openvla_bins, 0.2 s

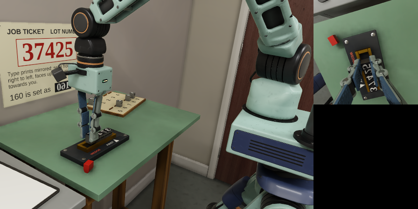R -182 74 682, -11 94 33, -86 -25 44, 20. Base. Camera 377, 10 -94 -33

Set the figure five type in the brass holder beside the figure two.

128 133 130 128 128 128 19 128 128 128
